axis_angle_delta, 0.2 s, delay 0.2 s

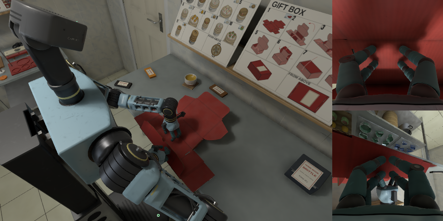R 283 -46 848, 61 39 -69, -54 84 0, 5, tips 19 -11 131, 19 10 131, -19 10 131, -19 -12 132. L 395 24 818, 0 0 -100, -5 -100 0, 45, tips 18 31 131, 19 -31 131, -19 -29 131, -19 31 131. Base. Camera 45 -478 1703, 36 56 -75, 80 -60 -6

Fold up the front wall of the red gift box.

right position: -3.9 -0.2 -1.0; rotation: 0.53 -0.85 0.00 9.6; gripper: 0.5; thumb: 0.0 0.0 -0.1; index: 0.0 0.0 0.0; middle: 0.0 0.0 0.0; ring: 0.0 -0.4 0.1
left position: -0.1 0.1 -0.7; rotation: -0.58 -0.81 0.08 0.3; gripper: 4.5; thumb: 0.1 0.0 0.0; index: 0.0 0.0 0.0; middle: 0.0 -0.4 0.2; ring: 0.0 0.1 0.1
base: 0.0 0.0 0.0
